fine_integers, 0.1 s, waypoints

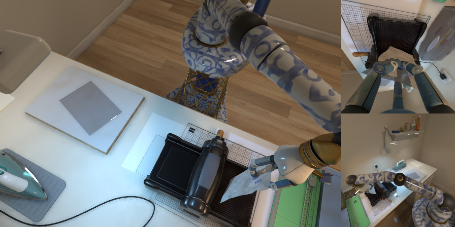R 599 332 944, 22 -32 -92, 89 -32 32, 2, tips 0 -1 146, 0 9 148, -15 8 141. Camera 845 168 1520, -47 -21 -86, -44 90 2
59934,33228,94353,22719,15433,72,178,0,-75,14636,10,921,14800,-1469,798,14073

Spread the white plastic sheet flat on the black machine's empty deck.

59095,35494,90228,22945,15125,64,1925,0,1412,13676,-1819,-1055,13117,-1415,829,14102
